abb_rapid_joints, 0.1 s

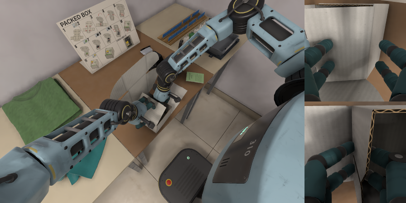R joints 99 28 -127 102 -83 49 151, 431 -78 28, -2 15 -99, -12 98 16, 0, tips 18 -7 130, 19 7 127, -19 7 127, -19 -7 128. L joints 119 33 -136 117 -64 26 156, 418 33 123, 6 -49 -87, -10 86 -49, 64, tips 19 41 131, 19 -39 132, -19 -41 131, -19 41 131. Torso joints 700. Base. Camera 209 185 654, 37 -35 -86, -72 -70 -2
T_ROB_R: MoveAbsJ [99.4,27.7,-126.9,102.2,-83.1,48.6,151.2], vmax, fine, tool0;
T_ROB_R: g_MoveTo 0.0;
T_ROB_R: Set_thumb [18.0,-6.9,130.5];
T_ROB_R: Set_index [18.6,6.6,126.6];
T_ROB_R: Set_middle [-18.6,6.8,127.4];
T_ROB_R: Set_ring [-18.6,-6.7,128.0];
T_ROB_L: MoveAbsJ [119.3,32.6,-136.1,116.7,-64.1,26.0,156.0], vmax, fine, tool0;
T_ROB_L: g_MoveTo 64.2;
T_ROB_L: Set_thumb [18.6,41.1,130.9];
T_ROB_L: Set_index [18.6,-39.3,131.5];
T_ROB_L: Set_middle [-18.6,-40.9,131.0];
T_ROB_L: Set_ring [-18.6,40.6,131.3];
Set_torso [700.1];
Set_base [0.0,0.0,0.0];

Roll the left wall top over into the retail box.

T_ROB_R: MoveAbsJ [98.4,30.1,-126.3,102.6,-82.3,46.8,148.6], vmax, fine, tool0;
T_ROB_R: Set_thumb [18.0,3.7,125.1];
T_ROB_R: Set_index [18.6,-4.4,121.8];
T_ROB_R: Set_middle [-18.6,-2.2,123.5];
T_ROB_R: Set_ring [-18.6,3.5,123.5];
T_ROB_L: MoveAbsJ [115.4,37.0,-135.3,117.2,-64.1,22.7,151.3], vmax, fine, tool0;
T_ROB_L: g_MoveTo 64.8;
T_ROB_L: Set_thumb [18.6,41.3,130.9];
T_ROB_L: Set_index [18.6,-39.9,131.5];
T_ROB_L: Set_middle [-18.6,-40.8,131.1];
T_ROB_L: Set_ring [-18.6,41.0,131.3];
